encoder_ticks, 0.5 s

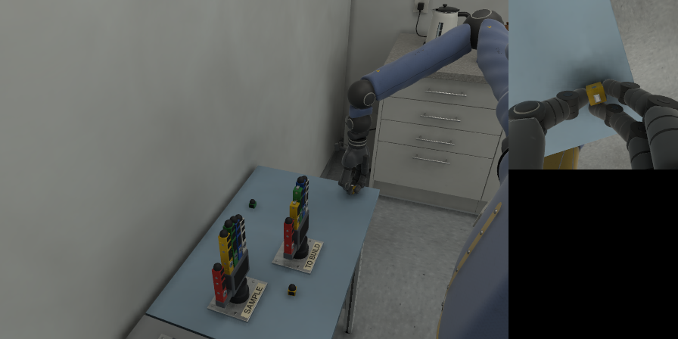R joints 122 68 -137 126 -70 -1 -109, 558 -455 27, 1 -1 -100, -30 -95 1, 6, tips 0 -16 175, 15 20 178, -15 5 175. Torso joints 630. Base. Camera 176 768 941, 45 -70 -55, -85 -52 -4
3436,2817,489,3480,1254,2035,807,6,0,-16,175,15,20,178,-15,5,175,630,0,0,2048

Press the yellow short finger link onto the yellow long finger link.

3479,2725,552,3562,1220,2120,1174,0,0,13,159,15,-10,164,-15,-13,167,629,0,0,2048
